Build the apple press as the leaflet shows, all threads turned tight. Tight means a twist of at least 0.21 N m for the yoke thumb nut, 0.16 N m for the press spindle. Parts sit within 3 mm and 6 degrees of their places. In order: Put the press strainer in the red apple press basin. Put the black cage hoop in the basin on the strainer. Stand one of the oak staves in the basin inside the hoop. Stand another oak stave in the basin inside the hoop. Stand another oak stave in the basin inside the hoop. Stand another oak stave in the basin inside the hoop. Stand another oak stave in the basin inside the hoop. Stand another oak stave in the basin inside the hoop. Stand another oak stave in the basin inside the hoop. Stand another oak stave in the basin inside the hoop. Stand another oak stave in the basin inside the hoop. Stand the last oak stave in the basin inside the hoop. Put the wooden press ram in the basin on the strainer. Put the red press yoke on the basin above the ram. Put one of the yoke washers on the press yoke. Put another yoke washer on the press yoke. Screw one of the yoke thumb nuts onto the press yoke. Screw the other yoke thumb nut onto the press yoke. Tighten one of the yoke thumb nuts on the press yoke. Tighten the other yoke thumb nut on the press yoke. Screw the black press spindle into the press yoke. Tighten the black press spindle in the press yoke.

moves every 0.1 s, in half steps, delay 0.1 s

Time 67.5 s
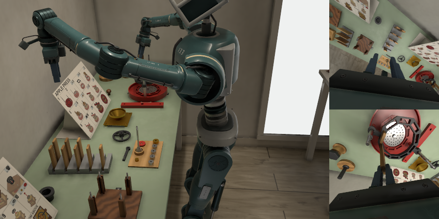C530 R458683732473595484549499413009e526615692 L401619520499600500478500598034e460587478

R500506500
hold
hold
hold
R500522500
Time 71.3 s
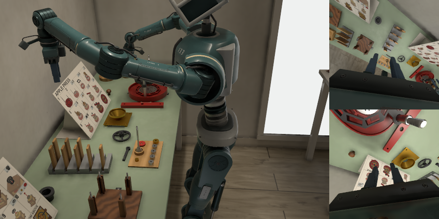C530 R436691685476595479567501426034e519614690 L401619520499600500478500598034e460587478

R456496383500480500500
R462496382500480500500
R466496381500480500500
R471498379498478500500
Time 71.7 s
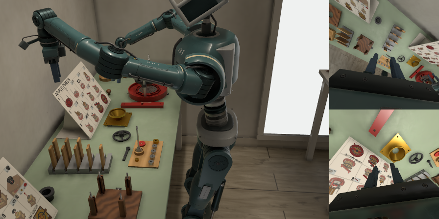C530 R426691657480595475578500438034e503611683 L401619520499600500478500598034e460587478

R475498378498478500500
R480496379500480500500e438490455
R484496379500480500500e439484449
R487496376500478500500e442490446
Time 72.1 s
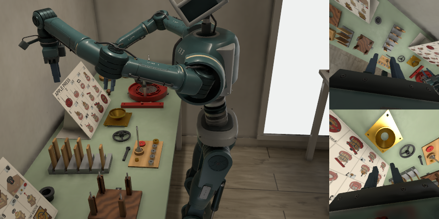C530 R421690634484595473586500449034e494610677 L401619520499600500478500598034e460587478

R491496377500478500500e446498445
R495496376498480500500e447500441
R502496376498480500500e450494436
R506498377500480500500e453498433
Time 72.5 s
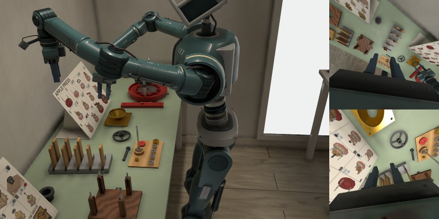C530 R419689607489595470593500463034e481608664 L401619520499600500478500598034e460587478

R508496377500482500500e456498428
R512498376500482500500
R512498376498482500500
R514500377498482500500
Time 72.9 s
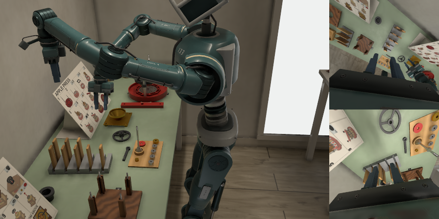C530 R421689577494595469598499479034e469608644 L401619520499600500478500598034e460587478

R514500377500484500500
R514502377500484500500
R514506377500486500500
R512516386498488500500
